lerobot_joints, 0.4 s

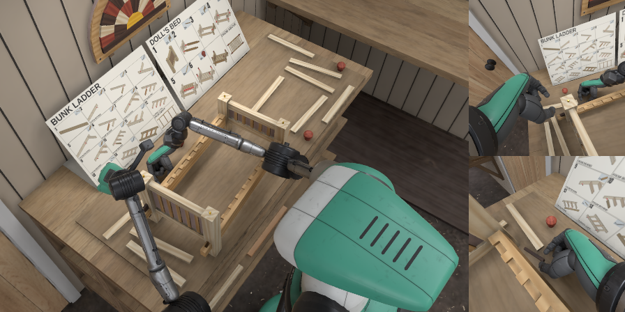R joints 57 28 -23 53 69 -81 -3, 618 -235 42, -36 47 -81, 93 28 -25, 9, tips 15 29 124, 16 64 125, 6 44 75, -10 40 66, -22 39 59. L joints 75 -3 -32 74 33 -92 41, 607 -78 290, -8 -35 -93, -99 15 2, 13, tips 15 -27 124, 15 -67 125, 7 -44 74, -10 -40 66, -21 -39 60. Torso joints 250. Base. Camera 111 422 1320, 21 -54 -82, -93 -36 0
{"right_j1.pos": 57.0, "right_j2.pos": 27.9, "right_j3.pos": -23.2, "right_j4.pos": 52.6, "right_j5.pos": 69.1, "right_j6.pos": -80.5, "right_j7.pos": -2.6, "right_grip.pos": 10, "right_thumb_x.pos": 15.1, "right_thumb_y.pos": 29.4, "right_thumb_z.pos": 124.2, "right_index_x.pos": 15.6, "right_index_y.pos": 63.7, "right_index_z.pos": 125.4, "right_middle_x.pos": 6.2, "right_middle_y.pos": 43.5, "right_middle_z.pos": 74.7, "right_ring_x.pos": -9.9, "right_ring_y.pos": 40.3, "right_ring_z.pos": 66.4, "right_little_x.pos": -21.7, "right_little_y.pos": 39.3, "right_little_z.pos": 59.2, "left_j1.pos": 75.3, "left_j2.pos": -3.3, "left_j3.pos": -32.0, "left_j4.pos": 74.2, "left_j5.pos": 33.1, "left_j6.pos": -92.1, "left_j7.pos": 41.0, "left_grip.pos": 14, "left_thumb_x.pos": 15.1, "left_thumb_y.pos": -27.0, "left_thumb_z.pos": 124.1, "left_index_x.pos": 15.2, "left_index_y.pos": -67.0, "left_index_z.pos": 125.2, "left_middle_x.pos": 6.6, "left_middle_y.pos": -43.6, "left_middle_z.pos": 73.9, "left_ring_x.pos": -9.8, "left_ring_y.pos": -39.8, "left_ring_z.pos": 65.9, "left_little_x.pos": -21.1, "left_little_y.pos": -38.8, "left_little_z.pos": 59.8, "t1.pos": 250.1, "forward.pos": 0.0, "left.pos": 0.0, "turn_left.pos": 0.0}

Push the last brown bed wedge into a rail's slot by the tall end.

{"right_j1.pos": 56.0, "right_j2.pos": 27.5, "right_j3.pos": -23.3, "right_j4.pos": 53.1, "right_j5.pos": 68.8, "right_j6.pos": -79.6, "right_j7.pos": -2.4, "right_grip.pos": 10, "right_thumb_x.pos": 15.0, "right_thumb_y.pos": 29.5, "right_thumb_z.pos": 123.7, "right_index_x.pos": 15.5, "right_index_y.pos": 64.1, "right_index_z.pos": 125.5, "right_middle_x.pos": 6.2, "right_middle_y.pos": 43.5, "right_middle_z.pos": 75.0, "right_ring_x.pos": -9.6, "right_ring_y.pos": 40.3, "right_ring_z.pos": 66.4, "right_little_x.pos": -21.1, "right_little_y.pos": 39.5, "right_little_z.pos": 58.4, "left_j1.pos": 75.3, "left_j2.pos": -3.3, "left_j3.pos": -32.0, "left_j4.pos": 74.2, "left_j5.pos": 33.1, "left_j6.pos": -92.1, "left_j7.pos": 41.0, "left_grip.pos": 13, "left_thumb_x.pos": 14.9, "left_thumb_y.pos": -27.0, "left_thumb_z.pos": 124.2, "left_index_x.pos": 14.9, "left_index_y.pos": -66.7, "left_index_z.pos": 125.3, "left_middle_x.pos": 6.5, "left_middle_y.pos": -43.9, "left_middle_z.pos": 73.3, "left_ring_x.pos": -9.9, "left_ring_y.pos": -40.3, "left_ring_z.pos": 65.9, "left_little_x.pos": -20.9, "left_little_y.pos": -38.7, "left_little_z.pos": 59.9, "t1.pos": 250.1, "forward.pos": 0.0, "left.pos": 0.1, "turn_left.pos": 0.0}
